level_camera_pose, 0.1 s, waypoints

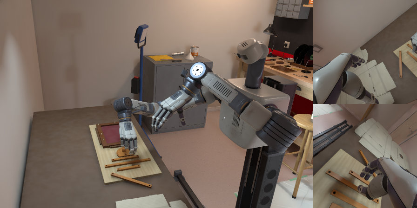R -90 709 1132, 0 100 0, 34 0 -94, 20, tips 15 29 125, 24 64 125, 6 64 125, -10 40 66, -21 39 60. L 69 457 915, 0 100 0, 94 0 34, 96, tips 15 12 123, 21 -106 124, 4 -106 125, -13 -107 122, -28 -104 102. Base. Camera 1651, 2 38 92, 100 -4 0
R478677533500600500534500406020t500500500i500500500m500500500r500500500l500500500 L517614479500600500594500534096t500500500i500500500m500500500r500500500l500500500 B500500500

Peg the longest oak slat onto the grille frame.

R476688532500600500534500406020i500501500m500501500l500500501
